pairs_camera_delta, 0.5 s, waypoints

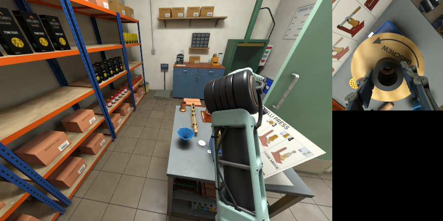R 386 110 641, 0 83 55, -61 43 -66, 52. Base. Head 12 33. Camera 1467, 0 -84 -55

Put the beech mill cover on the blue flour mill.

position x=+1 y=+1 z=+1 rotation rx=-0.6 ry=+48.2 rz=+31.4 grip=-10 | base forward=+0 left=+0 turn_left=+0.0
